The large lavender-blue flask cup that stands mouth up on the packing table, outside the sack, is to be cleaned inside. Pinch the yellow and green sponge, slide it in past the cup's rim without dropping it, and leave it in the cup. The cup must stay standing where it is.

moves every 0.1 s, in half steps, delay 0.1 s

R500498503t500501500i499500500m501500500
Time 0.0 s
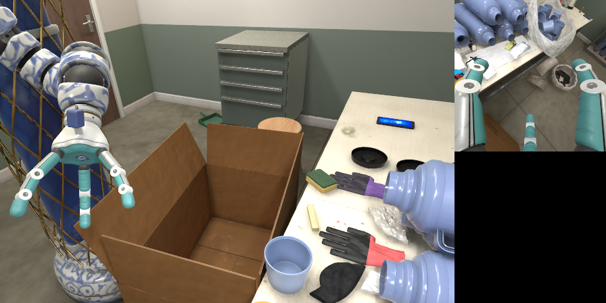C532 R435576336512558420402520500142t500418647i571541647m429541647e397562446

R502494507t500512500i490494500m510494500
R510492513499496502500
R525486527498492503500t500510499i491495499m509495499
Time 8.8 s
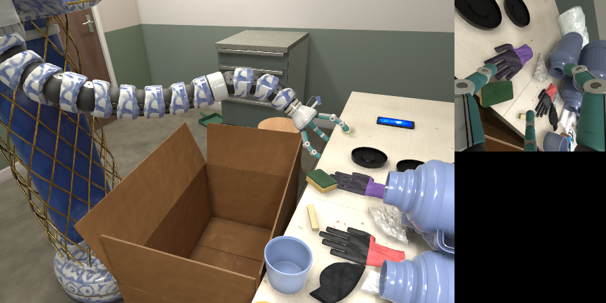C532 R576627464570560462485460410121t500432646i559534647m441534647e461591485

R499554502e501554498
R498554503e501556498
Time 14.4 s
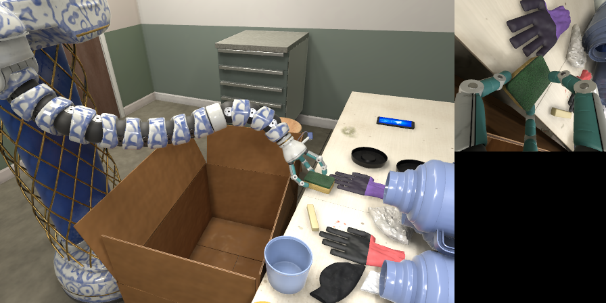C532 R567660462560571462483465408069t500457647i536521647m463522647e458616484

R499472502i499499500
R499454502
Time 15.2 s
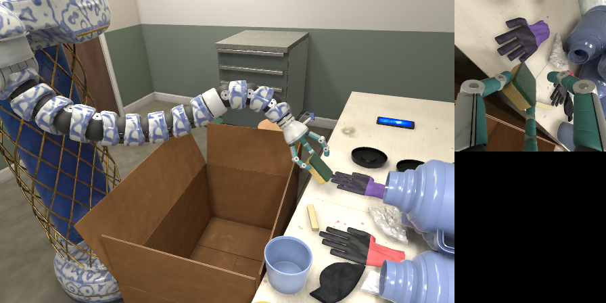C532 R566638461560571463484465408068t500458647i535520647m463522647e459606484

R490430477
R490452480500500500500
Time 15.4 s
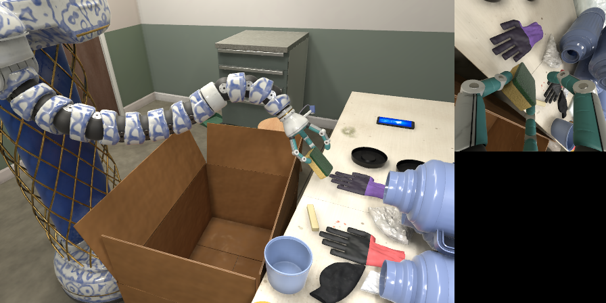C532 R565630458560571462484465408067t500458647i535520647m464522647e460601483

R492470487
hold
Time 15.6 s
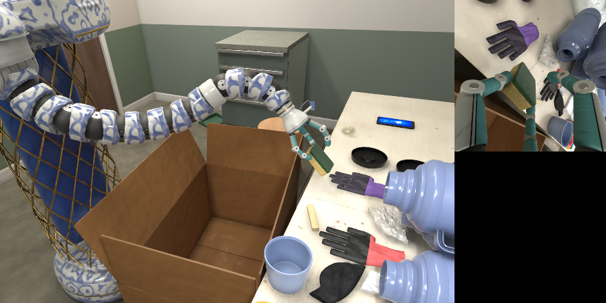C532 R564627457560571462484465408067t500458647i535520647m464522647e460600482

hold
hold
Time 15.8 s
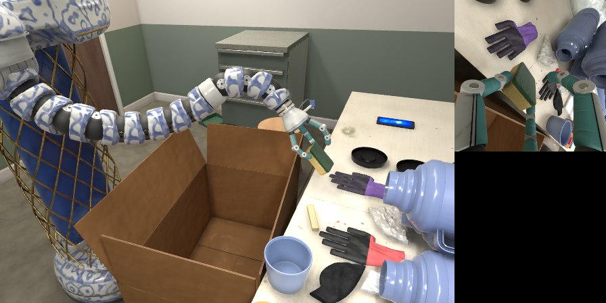C532 R564626456560571463484465408067t500458647i535520647m464522647e460599482

hold
hold
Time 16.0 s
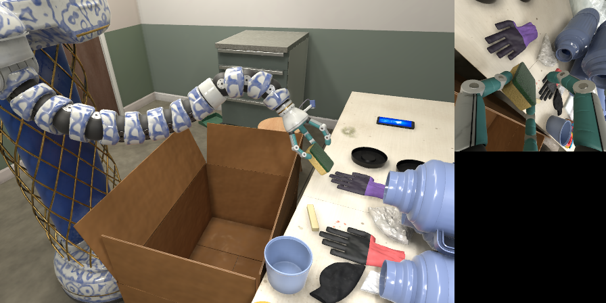C532 R564626456560571462484465408067t500458647i535520647m464522647e460599482

hold
hold
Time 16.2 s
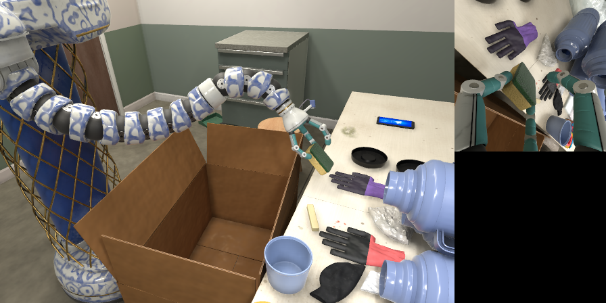C532 R564626456560571462484465408067t500458647i535520647m464522647e460599482

R498494493
R495490481502500501500e501486476
R489482459504502505500e502476461
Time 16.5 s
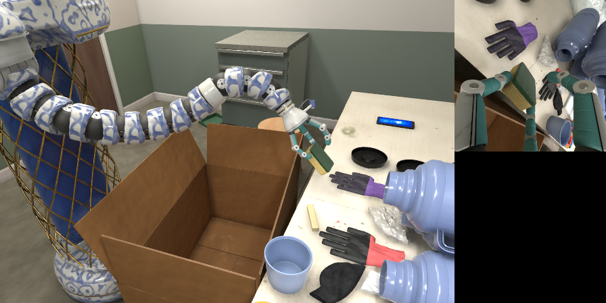C532 R564626456560571462484465408067t500458647i535520647m464522647e460599482

R482476438507502508500
R473468414507502510500
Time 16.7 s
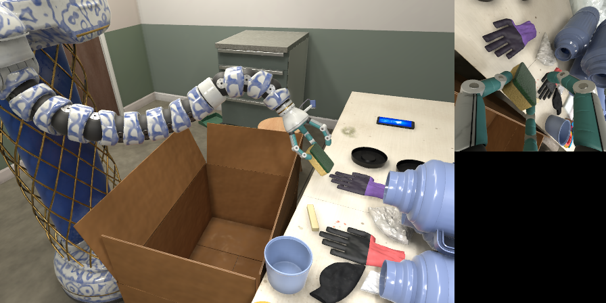C532 R563625453559572463484465408067t500458647i535520647m464522647e460598479

R466468396510502513500
R458470383511504516500
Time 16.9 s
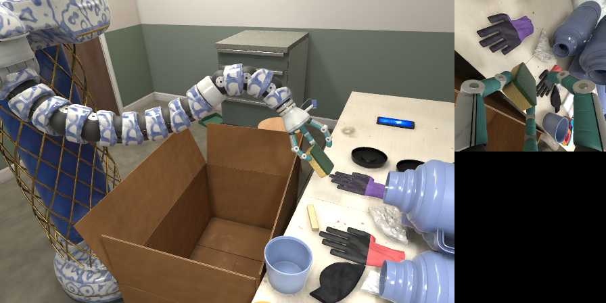C532 R561622445556575464485467407067t500458647i535520647m464522647e460594471

R456472376511504516500
R454476375511504516500
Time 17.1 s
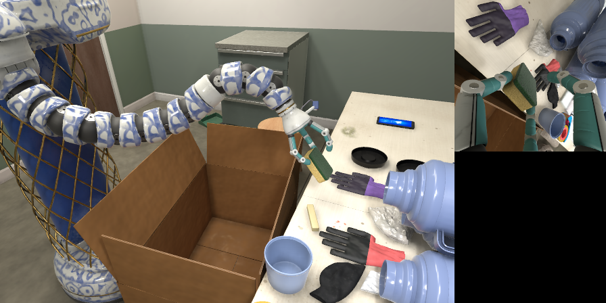C532 R558620435553578466485469406067t500458647i535520647m464522647e460591463

R453478374511504516500
R453480374511504516500
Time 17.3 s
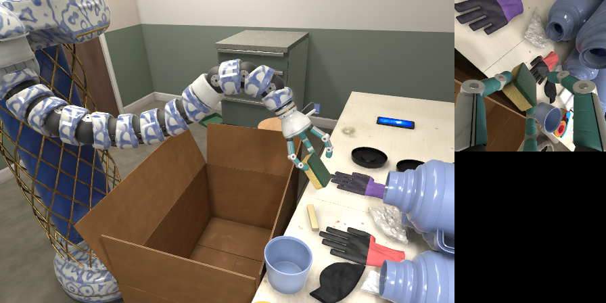C532 R555619427549581468485471405067t500458647i535520647m464522647e460590458

R452482375511504516500
R450484377511502516500
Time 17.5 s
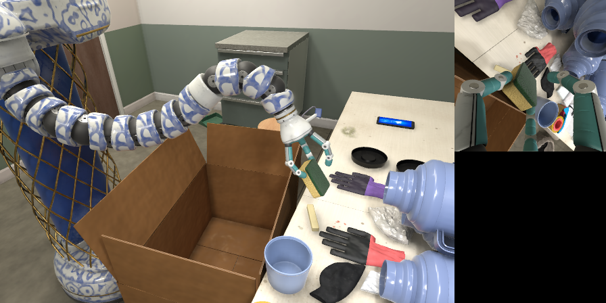C532 R549617414544585470486474405067t500458647i535520647m464522647e460585444

R450486377511504516500
R449492376511504516500
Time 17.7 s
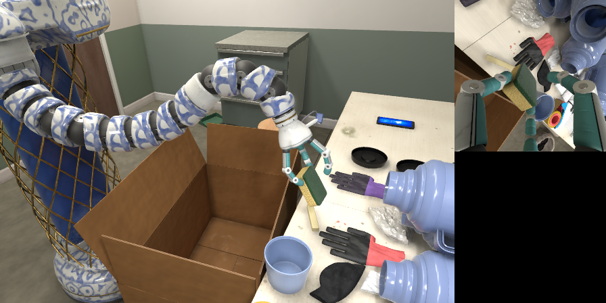C532 R547616406542586472486476404067t500458647i535520647m464522647e459583440

R449496378511504516500
R449498378511504516500
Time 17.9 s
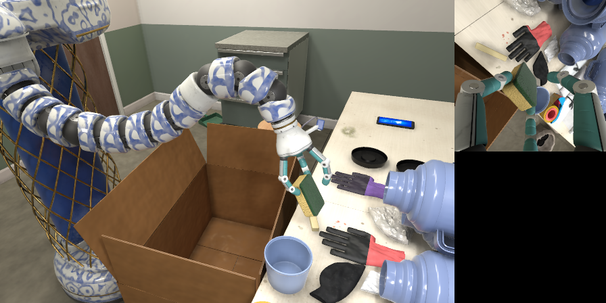C532 R541616393536590475486479403067t500458647i535520647m464522647e458578426

R451498382509502514500
R455504393508502513500
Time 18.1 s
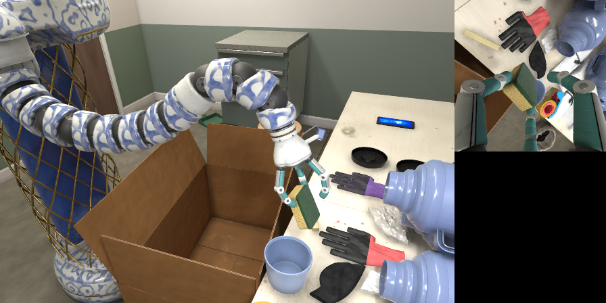C532 R538616385533592477486480403067t500458647i535520647m464522647e457576421

R461510410507502510500
R471504435507502508500e487464438
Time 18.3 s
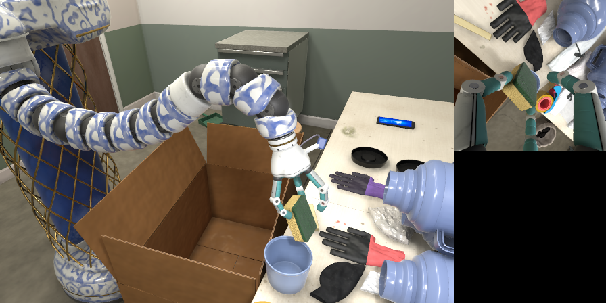C532 R534616375529593479486482403067t500458647i535520647m464522647e456572412

R480504460
R487504480
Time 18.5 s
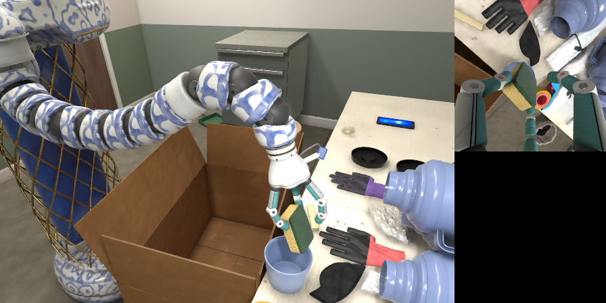C532 R531617367526595481486484402067t500458647i535520647m464522647e454568405

hold
hold
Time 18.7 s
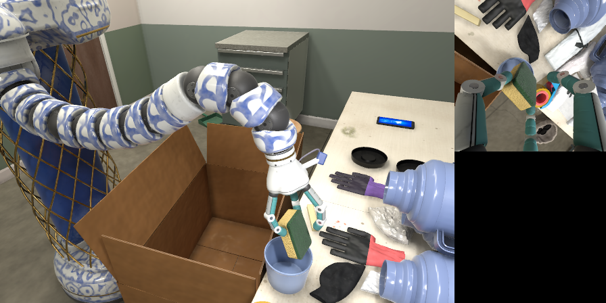C532 R530618366525595481486485402067t500458647i535520647m464522647e454568404

hold
hold
hold
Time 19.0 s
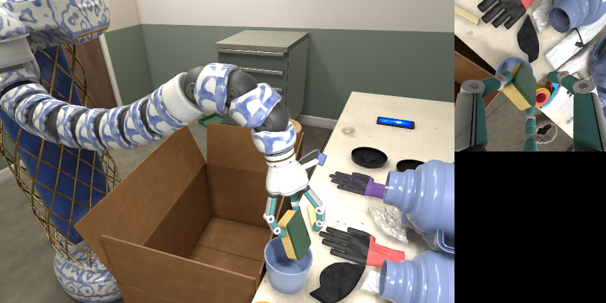C532 R530618366525595481486485402067t500458647i535520647m464522647e453568404

hold
R499498504
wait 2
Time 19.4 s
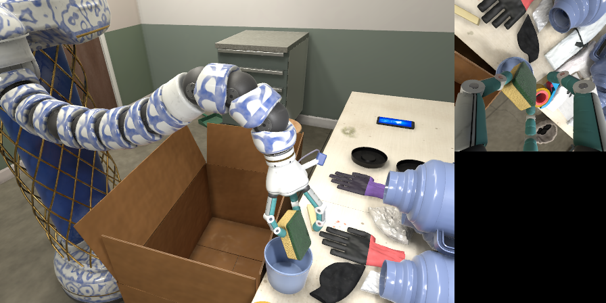C532 R530618366525595481486485402067t500458647i535520647m464522647e454568404

R499506504500500503500
R498518506
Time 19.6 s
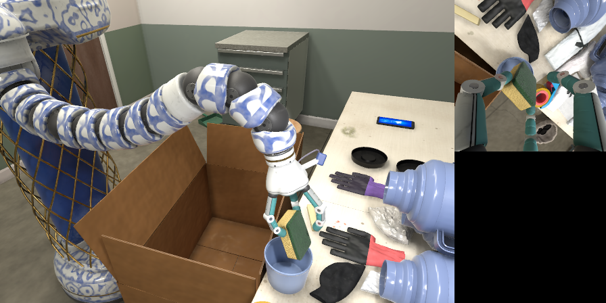C532 R530618366525595481486485402067t500458647i535520647m464522647e454568404

R497542508502500504500
R497564508504500505500
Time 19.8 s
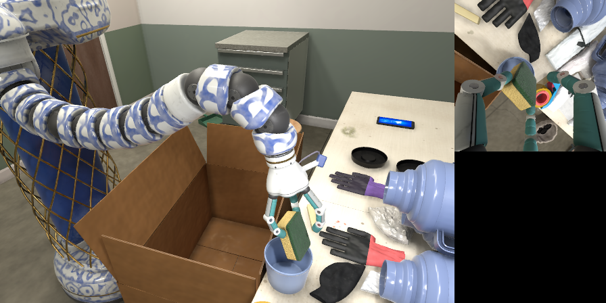C532 R530620366524595482486485402067t500458647i535520647m464522647e454568404

R498576506504500505500
R499574504504500505500e503524492
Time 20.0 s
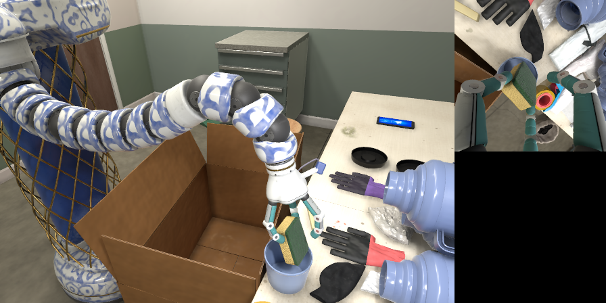C532 R529627367522596483486486402067t500458647i535520647m464522647e454572404

R499560504e500518490
R499546502503500502500e502510491
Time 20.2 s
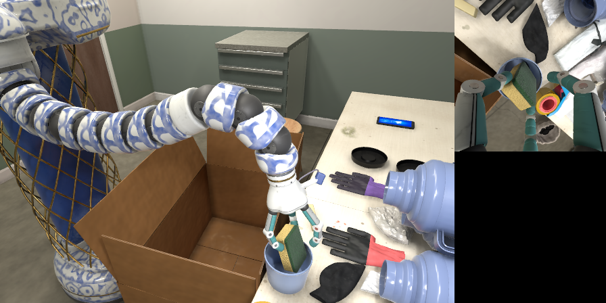C532 R530632367521596484486486402067t500458647i535520647m464522647e454574404

R499536502e500510493
R499534502502500501500
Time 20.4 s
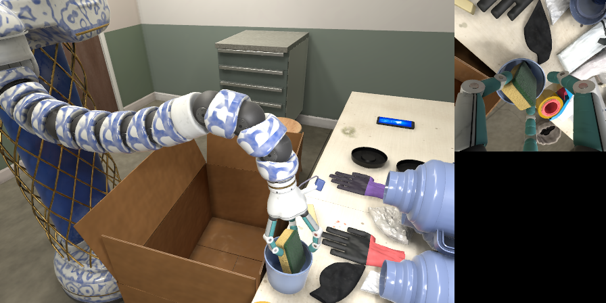C532 R530637367520597485487487402067t500458647i535520647m464522647e454575404

R499528502
R499526502
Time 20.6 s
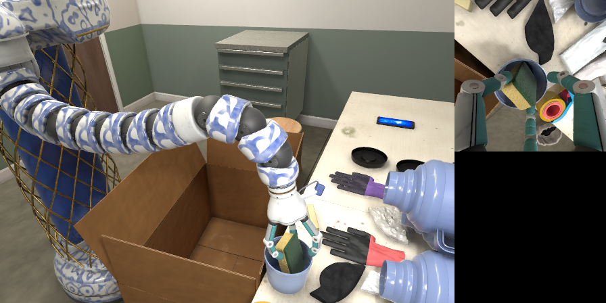C532 R529639367520597485487488402067t500458647i535520647m464522647e454577403

R499516502
hold
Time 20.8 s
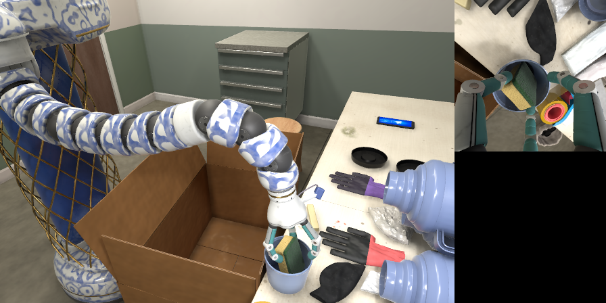C532 R530641367520597485487488402067t500458647i535520647m464522647e454577403

hold
hold
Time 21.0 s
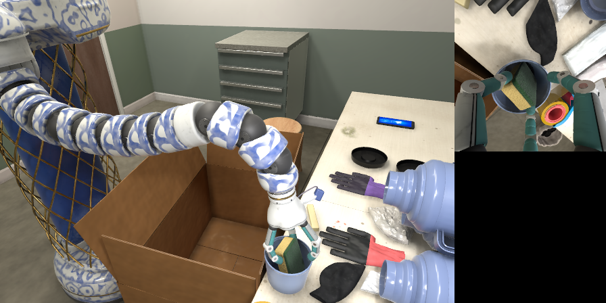C532 R529642367520597485487488402067t500458647i535520647m464522647e454578403

hold
Rt500499500i501501500m499500500
Rt500495500i505503500m495502500
Rt500493500i508505500m493503500
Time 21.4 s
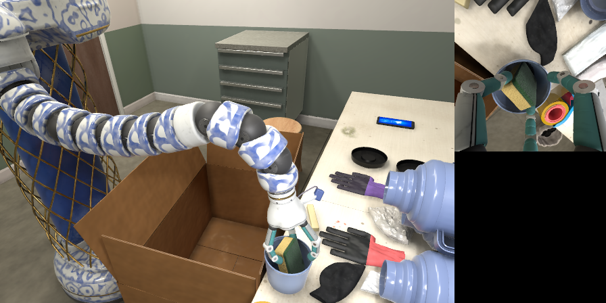C532 R529642367520597485487488402067t500458647i535520647m464522647e454578403

Rt500494500
hold
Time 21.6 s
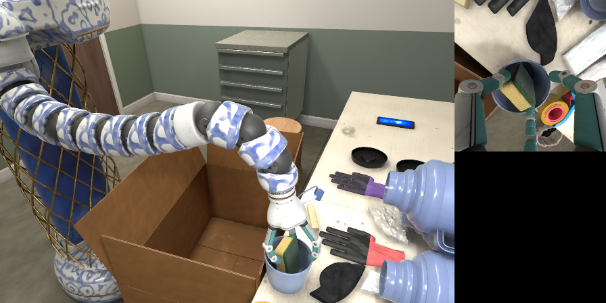C532 R529642367520597485487488402076t500453647i539522647m460523647e454578403

hold
hold
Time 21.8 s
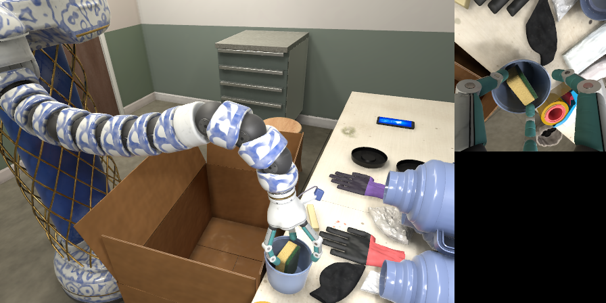C532 R529642367520597485487488402082t500450647i543525647m458525647e454578403

hold
hold
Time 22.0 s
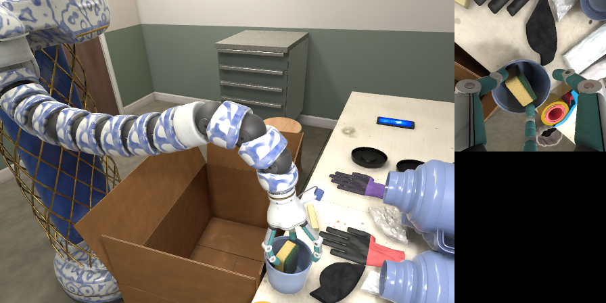C532 R529642367520597485487488402083t500450647i543525647m457525647e454578403

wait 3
R499490502
R498480503t500494500i505503500m494503500
R494462505t500488500i510506500m489506500
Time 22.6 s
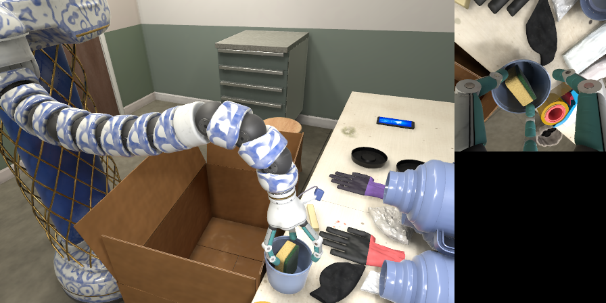C532 R529641367520597485487488402083t500450647i543525647m457525647e454578403

R490446510
R478428519e483474499
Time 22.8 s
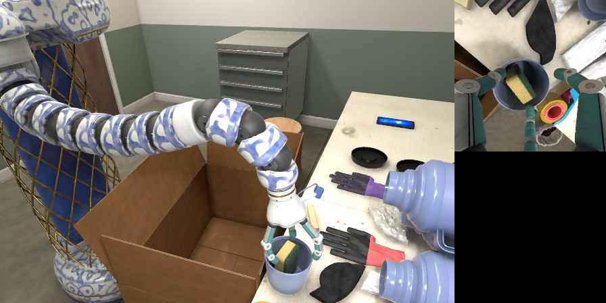C532 R529638367520597485487488402099t500442647i549528647m450528647e454577404

R467418527e476478505
R457426533e469482504
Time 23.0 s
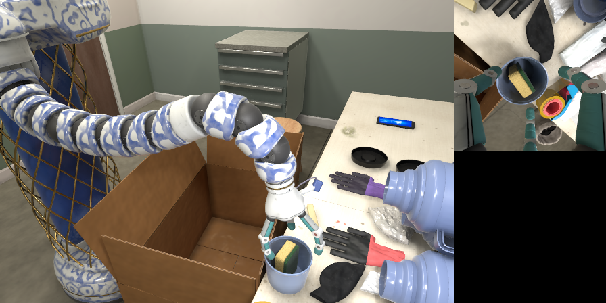C532 R528634368520597485487488402105t500439647i552530647m447530647e453576404

R458440536e470486507
R465458529e470482503
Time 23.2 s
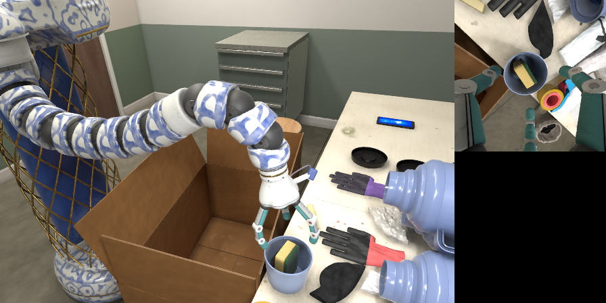C532 R524626371521597485487487402107t500438647i553531647m447531647e449575405

R473474522e478484499
R485484514
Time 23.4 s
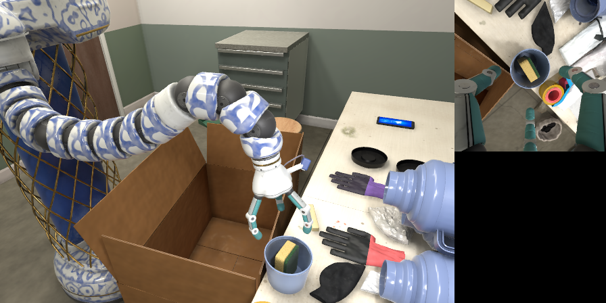C532 R521624373521597485486487402107t500438647i553531647m447531647e448575405

hold
hold
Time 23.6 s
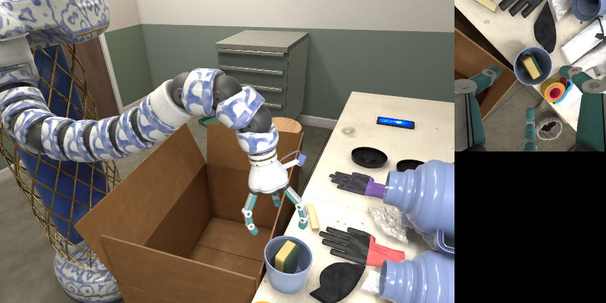C532 R519622374520597485487487402107t500438647i553531647m447531647e446573406

hold
hold
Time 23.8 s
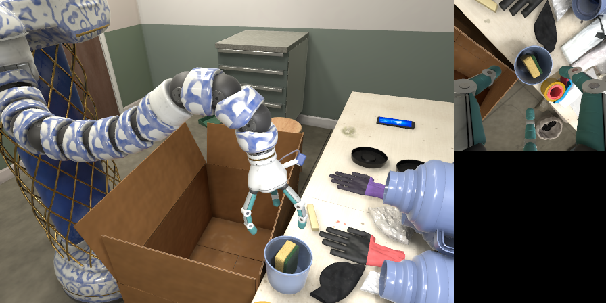C532 R519622374520597485487488402107t500438647i553531647m447531647e446573405

hold
hold
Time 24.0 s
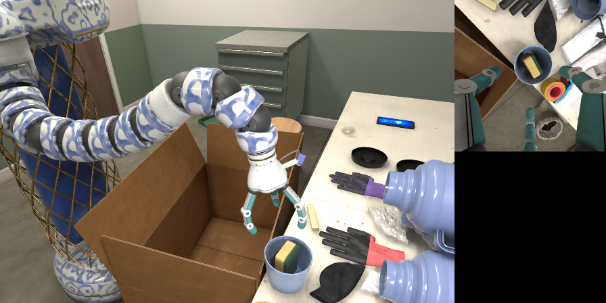C532 R519622374520597485486488402107t500438647i553531647m447531647e446573405

hold
hold
